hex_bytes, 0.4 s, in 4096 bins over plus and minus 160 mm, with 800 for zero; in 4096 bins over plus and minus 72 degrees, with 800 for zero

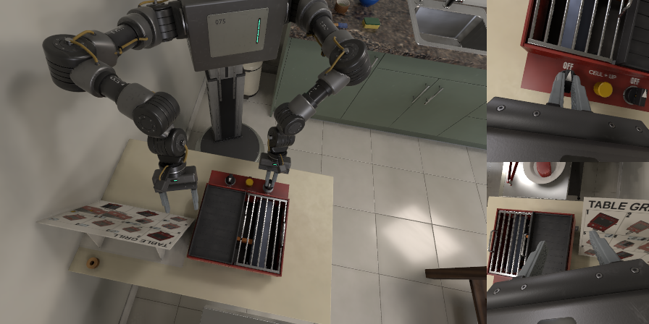R -148 693 189, 7 82 -56, -99 0 -13, 70. L 144 873 336, -8 87 -48, -98 1 18, 12. Base. Camera 1027, 4 90 44, 100 -5 0

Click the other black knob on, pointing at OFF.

8008008008008008005C77F98028067FD7FF805FFF800800800
